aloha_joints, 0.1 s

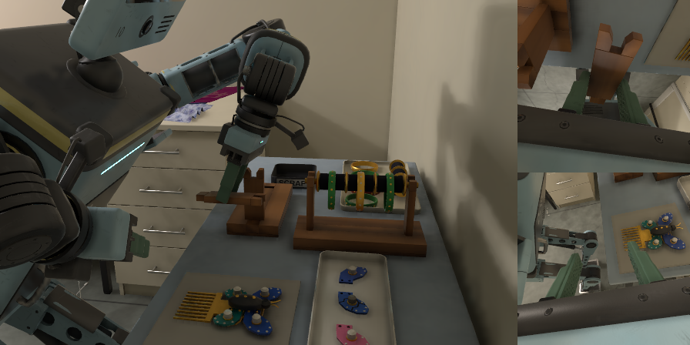R joints 145 105 -89 141 -34 72 124, 287 -256 157, -3 82 -57, 100 3 0, 62. L joints 151 27 -99 116 -48 80 77, 353 55 109, -35 -8 -93, -9 -99 12, 37. Torso joints 232. Base. Camera 552 -757 431, -16 93 -33, 99 17 -2
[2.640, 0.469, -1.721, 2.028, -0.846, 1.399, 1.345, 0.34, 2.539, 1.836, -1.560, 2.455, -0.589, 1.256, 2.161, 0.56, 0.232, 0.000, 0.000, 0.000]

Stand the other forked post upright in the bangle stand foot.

[2.639, 0.599, -1.577, 2.034, -0.789, 1.488, 1.197, 0.24, 2.535, 1.836, -1.566, 2.456, -0.594, 1.253, 2.157, 0.56, 0.233, 0.000, 0.000, 0.000]
